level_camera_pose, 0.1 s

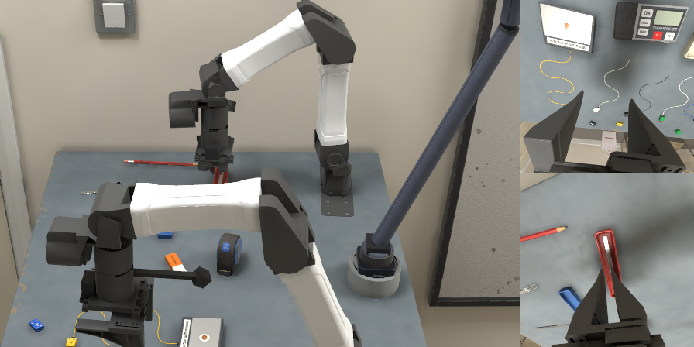R -67 1100 1560, 0 100 -2, 100 0 -7, 13. L -159 1010 977, -5 100 2, -5 2 -100, 75. Camera 1146, 1 58 81, 100 -2 0
R483775640500600498600500493013 L460752494495600502495502400075

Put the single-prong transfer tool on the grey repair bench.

R484776640501600498600499493013
